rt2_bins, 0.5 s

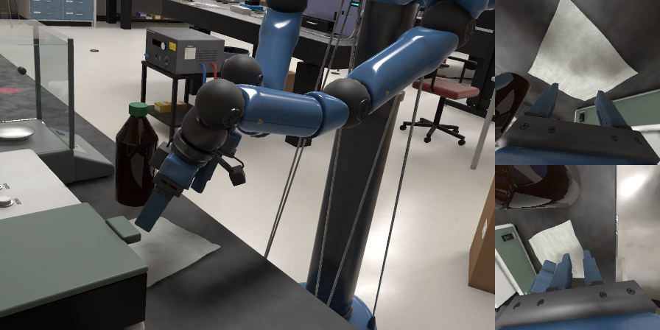R 641 -23 85, 39 -11 -91, -88 23 -41, 24. L 762 -1 78, 20 -38 -91, 88 47 0, 70. Camera 1313 541 492, -77 -51 -38, -59 80 12

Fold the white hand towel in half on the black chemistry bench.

0 128 128 104 128 128 128 190 128 128 104 128 128 128 65
